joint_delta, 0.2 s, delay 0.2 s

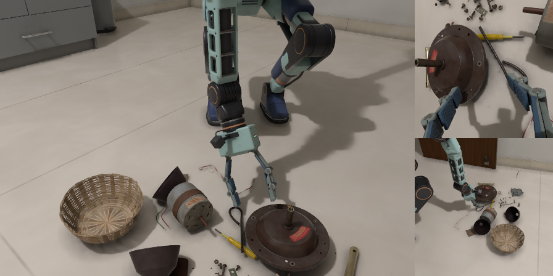R joints 28 105 5 72 127 28 49, 523 -90 69, 49 23 -84, -32 -85 -42, 89. Torso joints 5. Camera 1139 -259 636, -85 7 -53, 8 100 0

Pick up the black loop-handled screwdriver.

R470452502507423331533431
